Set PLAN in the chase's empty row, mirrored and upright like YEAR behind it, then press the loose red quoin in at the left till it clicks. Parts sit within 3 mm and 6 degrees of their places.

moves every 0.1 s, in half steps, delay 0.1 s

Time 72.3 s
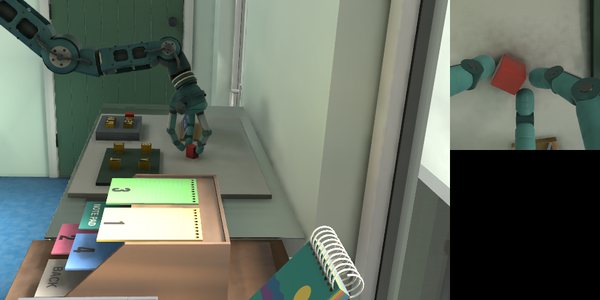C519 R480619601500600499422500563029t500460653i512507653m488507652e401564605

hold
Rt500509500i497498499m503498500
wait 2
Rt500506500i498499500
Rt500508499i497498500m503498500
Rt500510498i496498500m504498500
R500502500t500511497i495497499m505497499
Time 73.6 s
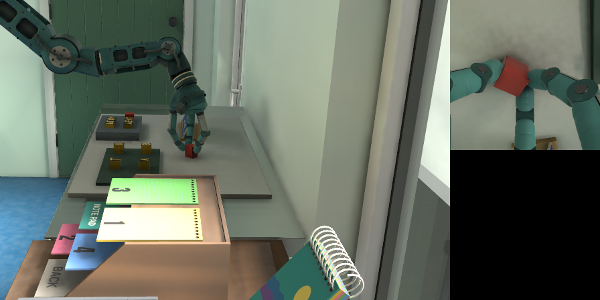C519 R480619601500600499422500563019t500468652i509505653m491505653e401564605

R500492500t500501500i499500500m500500499
R500480500t500502501
R500462500t500503501i498499500m500500498
R496448503t500506501m501499498
R484448515500496500500t500509499i497498499m502499498
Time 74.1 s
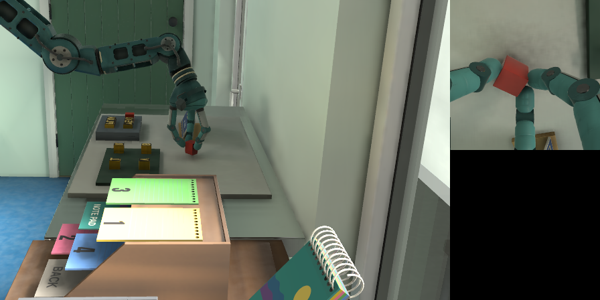C519 R480615601500600499422500563021t500466654i510506653m490506653e401564605

R469454531498490502500t500510497i496498498m503498499
R451464548499484504500
R439470563499480504500
R426478571497478505500t500502497i499499499m502499501
R420480578499474504500t500503496i498499498
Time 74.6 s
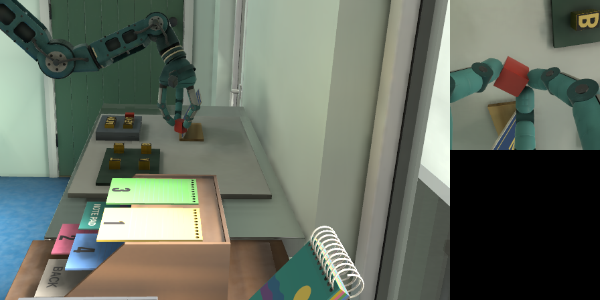C519 R468603612498600498415499552020t500468654i509505653m490506652e393570611

R412484581498470502500t500505494m503498500
R406488584498468502500t500507495i497498497
R402494585500466502500t500509497m504498498
R402496585502466502500t500511500i496498498m504498497
R406500580502466502500
